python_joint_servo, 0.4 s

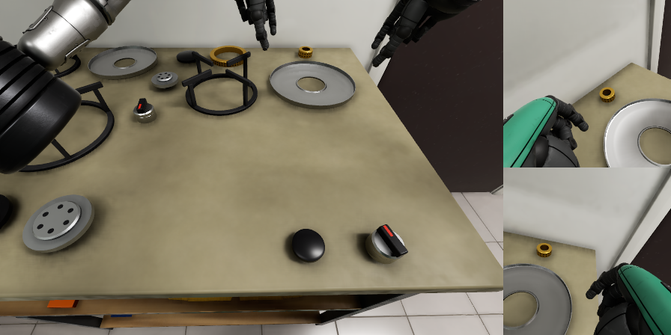R joints 94 54 -49 93 63 -80 55, 682 -259 96, 11 33 -94, 95 -30 0, 40, tips 15 9 125, 15 84 126, 6 44 74, -10 40 67, -21 39 60. L joints 110 2 -59 40 70 -68 23, 756 -53 95, -10 -33 -94, -96 30 -1, 40, tips 15 -9 124, 15 -84 125, 6 -44 74, -10 -40 66, -21 -39 60. Torso joints 89. Base. Camera 241 -2 282, 63 -2 -77, -2 -100 1
right.servo_j([1.647, 0.939, -0.863, 1.629, 1.102, -1.390, 0.967])
right.gripper.move(0.040)
right.move_thumb(0.015, 0.009, 0.125)
right.move_index(0.015, 0.084, 0.126)
right.move_middle(0.006, 0.044, 0.074)
right.move_ring(-0.010, 0.040, 0.067)
right.move_little(-0.021, 0.039, 0.060)
left.servo_j([1.926, 0.037, -1.022, 0.700, 1.229, -1.188, 0.400])
left.gripper.move(0.040)
left.move_thumb(0.015, -0.009, 0.124)
left.move_index(0.015, -0.084, 0.125)
left.move_middle(0.006, -0.044, 0.074)
left.move_ring(-0.010, -0.040, 0.066)
left.move_little(-0.021, -0.039, 0.060)
torso.move(0.089)
base.move(0.000, 0.000, 0.000)

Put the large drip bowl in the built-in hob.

right.servo_j([1.516, 0.956, -0.886, 1.649, 1.038, -1.270, 0.999])
right.move_little(-0.021, 0.039, 0.059)
left.servo_j([1.798, 0.063, -1.032, 0.762, 1.190, -1.110, 0.392])
